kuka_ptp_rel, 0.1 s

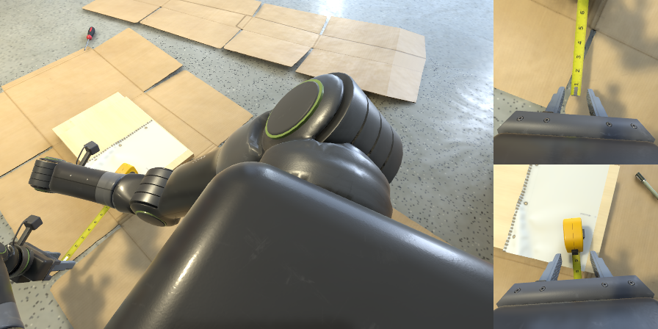R joints 43 -4 43 -25 -88 100, 619 -207 111, 3 -42 -91, -100 -8 0, 55. L joints 43 -9 36 12 -73 -73, 600 22 73, 2 -26 -97, -100 -8 0, 43. Torso joints 100. Camera 88 -62 799, 26 -49 -83, -88 -48 0

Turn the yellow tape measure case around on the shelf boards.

R: PTP_REL {A1 0.07, A2 0.08, A3 -0.35, A4 0.07, A5 0.29, A6 0.08}
R: GRIP(27.0)
L: PTP_REL {A1 0.28, A2 0.08, A3 -1.12, A4 0.19, A5 0.84, A6 -0.19}
L: GRIP(37.5)
